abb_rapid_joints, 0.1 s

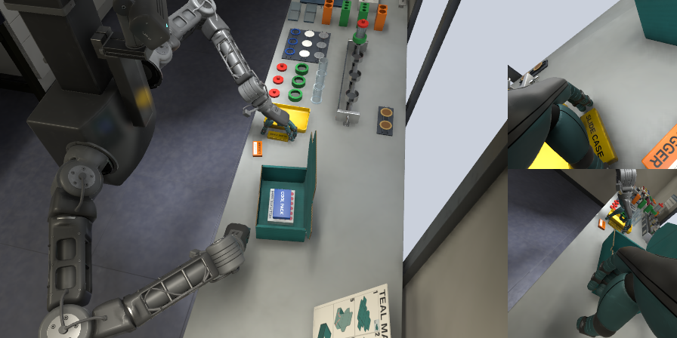R joints 55 72 -65 120 105 -63 -52, 399 -212 125, 0 -1 -100, -1 100 -1, 42, tips 15 19 124, 21 75 126, 4 76 125, -13 76 122. L joints 43 83 -76 126 29 -46 66, 435 328 18, 0 -1 -100, -100 4 0, 96, tips 15 13 123, 23 -106 124, 6 -107 126, -9 -40 66. Torso joints 311. Base. Camera 577 -661 1178, -14 57 -81, 98 21 -2
T_ROB_R: MoveAbsJ [54.9,71.9,-65.0,120.3,104.7,-62.9,-51.6], vmax, fine, tool0;
T_ROB_R: g_MoveTo 42.0;
T_ROB_R: Set_thumb [15.2,18.5,124.4];
T_ROB_R: Set_index [20.8,75.4,125.7];
T_ROB_R: Set_middle [4.3,75.6,125.1];
T_ROB_R: Set_ring [-12.9,76.0,122.1];
T_ROB_L: MoveAbsJ [42.9,82.8,-75.7,126.1,28.8,-45.5,66.4], vmax, fine, tool0;
T_ROB_L: g_MoveTo 96.0;
T_ROB_L: Set_thumb [15.4,12.5,122.9];
T_ROB_L: Set_index [23.4,-105.7,124.3];
T_ROB_L: Set_middle [6.4,-106.7,125.7];
T_ROB_L: Set_ring [-9.5,-40.3,66.2];
Set_torso [310.6];
Set_base [0.0,0.0,0.0];

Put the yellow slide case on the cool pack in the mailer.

T_ROB_R: MoveAbsJ [55.0,71.9,-65.0,120.3,104.7,-62.9,-51.5], vmax, fine, tool0;
T_ROB_R: g_MoveTo 42.1;
T_ROB_R: Set_thumb [15.2,18.0,124.8];
T_ROB_R: Set_index [20.7,75.0,125.3];
T_ROB_R: Set_middle [4.3,75.7,125.2];
T_ROB_R: Set_ring [-12.9,76.5,122.0];
T_ROB_L: MoveAbsJ [43.0,82.8,-75.6,126.1,28.8,-45.6,66.4], vmax, fine, tool0;
T_ROB_L: g_MoveTo 95.0;
T_ROB_L: Set_thumb [15.4,2.6,123.9];
T_ROB_L: Set_index [23.4,-100.7,125.3];
T_ROB_L: Set_middle [6.4,-101.7,124.7];
T_ROB_L: Set_ring [-9.5,-40.4,66.3];
Set_base [0.0,-0.2,0.0];
